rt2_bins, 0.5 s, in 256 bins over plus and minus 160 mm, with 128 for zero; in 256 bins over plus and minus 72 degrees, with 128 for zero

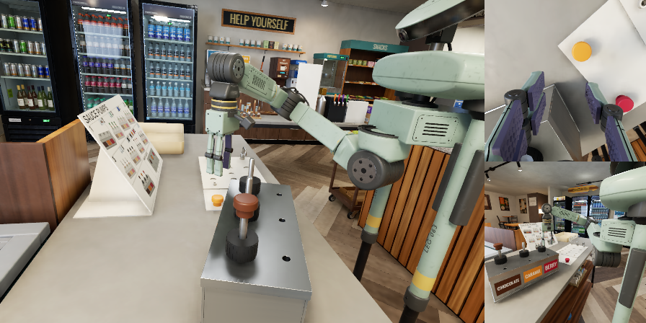R 648 20 145, 0 0 -100, -48 -88 0, 46. Base. Camera 607 688 397, -2 -94 -34, -100 -1 8

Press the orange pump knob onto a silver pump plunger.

0 132 101 77 128 128 129 157 128 128 128
